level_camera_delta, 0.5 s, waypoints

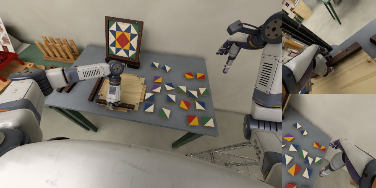R 351 322 378, 0 100 0, 19 0 98, 96, tips 15 -12 123, 21 106 124, 4 106 125, -13 107 122, -28 104 102. L -159 591 314, 3 100 -1, 20 0 98, 27, tips 15 -24 124, 24 -66 125, 7 -66 126, -10 -42 56, -22 -41 51. Base. Head 11 57. Camera 1426, 0 84 54, 100 0 0

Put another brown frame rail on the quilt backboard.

R500500500 L500487500500500500504t500500500i500496500m500496499r500502507l500502505
